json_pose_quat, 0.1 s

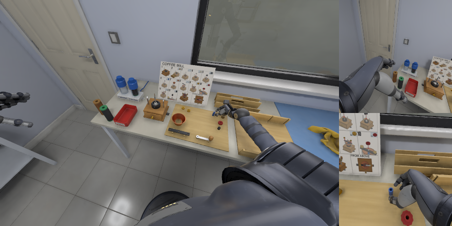R 483 -569 45, 44 32 -84, 58 -81 0, 18, tips 15 24 124, 15 70 125, 6 44 74, -10 40 66, -21 39 60. L 542 296 401, 28 -70 -65, -95 -12 -28, 96, tips 15 12 123, 21 -106 124, 4 -106 125, -13 -107 122, -28 -104 102. Base. Head -24 49. Camera 122 -32 671, 60 -27 -75, -41 -91 0
{"right": {"position": [0.483, -0.569, 0.045], "rotation": [0.087, -0.913, -0.293, -0.271], "gripper": 0.018, "thumb": [0.015, 0.024, 0.124], "index": [0.015, 0.070, 0.125], "middle": [0.006, 0.044, 0.074], "ring": [-0.010, 0.040, 0.066], "little": [-0.021, 0.039, 0.060]}, "left": {"position": [0.542, 0.296, 0.401], "rotation": [0.163, 0.644, -0.642, 0.383], "gripper": 0.096, "thumb": [0.015, 0.012, 0.123], "index": [0.021, -0.106, 0.124], "middle": [0.004, -0.106, 0.125], "ring": [-0.013, -0.107, 0.122], "little": [-0.028, -0.104, 0.102]}, "base": [0.000, 0.000, 0.000], "head": [-0.418, 0.853]}

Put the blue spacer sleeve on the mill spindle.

{"right": {"position": [0.489, -0.564, 0.035], "rotation": [0.086, -0.913, -0.292, -0.271], "gripper": 0.011, "thumb": [0.016, 0.031, 0.123], "index": [0.016, 0.064, 0.124], "middle": [0.006, 0.044, 0.072], "ring": [-0.010, 0.040, 0.064], "little": [-0.021, 0.039, 0.058]}}
